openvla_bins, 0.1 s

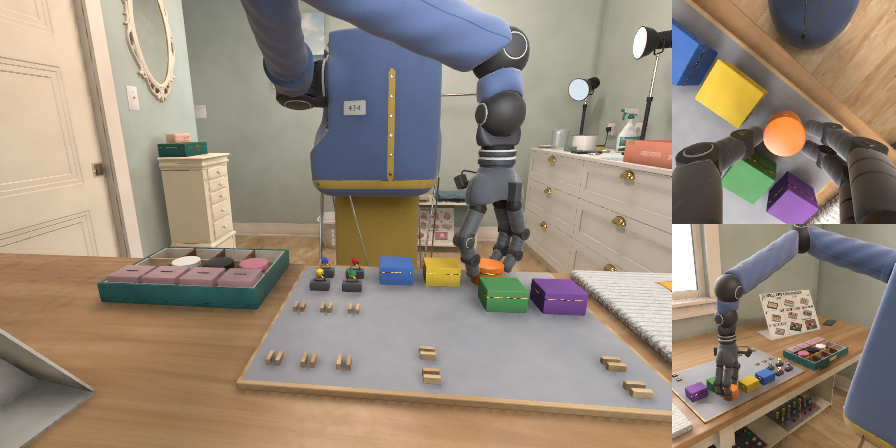R 283 70 676, 3 97 25, 89 -14 43, 50, tips 0 -38 177, 15 35 178, -15 34 179. Base. Camera 1059, -2 -97 -26

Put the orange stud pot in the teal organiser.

128 124 127 128 128 128 54 128 135 126 128 123 127 128 123 127 128 128 128
